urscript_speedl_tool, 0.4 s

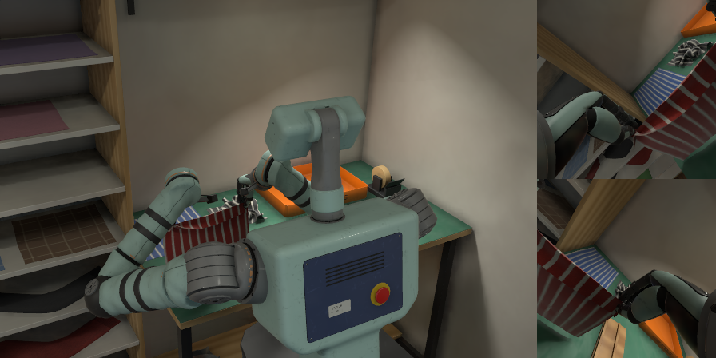R -46 785 1443, -8 98 16, -48 -18 86, 0, tips 13 35 103, 17 46 105, 3 44 105. L -229 786 1342, -8 99 15, 47 17 -86, 0, tips 10 -36 102, 18 -38 104, 7 -45 106. Base. Camera 1013, 1 44 90, 100 -2 0

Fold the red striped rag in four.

speedl(in_tool([0.000, -0.022, 0.021, 0.00, 0.00, 0.00]), a=5) # right
rq_move(255) # right
set_thumb([0.000, 0.000, 0.000]) # right
set_index([0.000, 0.000, 0.000]) # right
set_middle([0.000, 0.000, 0.000]) # right
speedl(in_tool([0.001, 0.019, 0.021, 0.00, 0.00, 0.00]), a=5) # left
rq_move(255) # left
set_thumb([0.000, 0.000, 0.000]) # left
set_index([0.000, 0.000, 0.000]) # left
set_middle([0.000, 0.000, 0.000]) # left
set_base([0.000, 0.000, 0.000])
